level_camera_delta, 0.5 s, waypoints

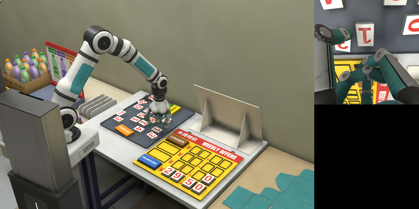R -24 1115 1629, -1 100 -3, 99 1 -13, 52, tips 0 -49 146, -14 4 118, 16 21 146, -15 22 147, 20 7 91. Base. Camera 1173, -2 52 85, 100 4 0

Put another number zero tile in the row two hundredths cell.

R414500673502551498501i497502496m500500500r500500500l500499502 B500500500
